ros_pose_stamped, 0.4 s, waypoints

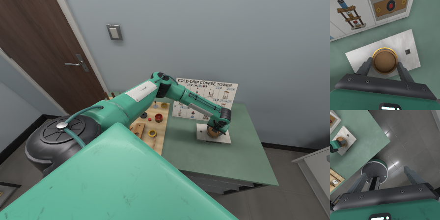R 487 -313 1148, 0 0 -100, 0 -100 0, 110. L 635 33 796, 20 0 -98, 1 -100 1, 73. Base. Head 38 49. Camera 117 47 1473, 51 41 -76, 62 -78 0
right_pose: {position: {x: 0.4868, y: -0.3126, z: 1.1482}, orientation: {x: -1.000, y: 0.000, z: 0.001, w: 0.001}}
right_gripper: {position: 0.1100}
left_pose: {position: {x: 0.6354, y: 0.0334, z: 0.7959}, orientation: {x: 0.995, y: 0.005, z: 0.102, w: 0.003}}
left_gripper: {position: 0.0730}
base: {forward: 0.0000, left: 0.0000, turn_left: 0.000}
head: {pan: 0.668, tilt: 0.854}

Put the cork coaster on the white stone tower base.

right_pose: {position: {x: 0.4866, y: -0.3125, z: 1.1480}, orientation: {x: -1.000, y: 0.000, z: 0.001, w: 0.000}}
left_pose: {position: {x: 0.6342, y: 0.0334, z: 0.7847}, orientation: {x: 0.995, y: 0.005, z: 0.101, w: 0.002}}
left_gripper: {position: 0.0681}
base: {forward: -0.0001, left: 0.0000, turn_left: 0.000}
